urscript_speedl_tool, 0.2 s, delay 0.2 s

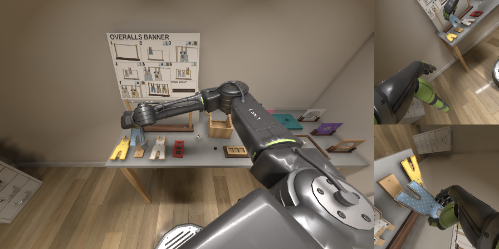R -242 427 437, -1 73 68, -100 4 -5, 44, tips 16 16 125, 21 75 125, 4 75 125, -13 73 121, -28 72 109. L -569 323 -54, 1 100 1, -11 1 -99, 96, tips 15 12 123, 21 -106 124, 4 -106 125, -13 -107 122, -28 -104 102. Base. Head -30 44. Camera 562, 0 69 72, 100 0 0

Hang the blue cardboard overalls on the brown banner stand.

speedl(in_tool([-0.103, -0.009, 0.107, 0.06, -1.39, -0.01]), a=5) # right
rq_move(177) # right
set_thumb([0.000, 0.000, 0.000]) # right
set_index([0.000, 0.000, 0.000]) # right
set_middle([0.000, 0.000, 0.000]) # right
set_ring([0.000, 0.000, 0.000]) # right
set_little([0.000, 0.000, 0.000]) # right
speedl(in_tool([0.000, 0.000, 0.000, 0.00, 0.00, 0.00]), a=5) # left
rq_move(0) # left
set_thumb([0.000, 0.000, 0.000]) # left
set_index([0.000, 0.000, 0.000]) # left
set_middle([0.000, 0.000, 0.000]) # left
set_ring([0.000, 0.000, 0.000]) # left
set_little([0.000, 0.000, 0.000]) # left
set_base([0.000, 0.000, 0.00])
set_head([0.00, 0.00])
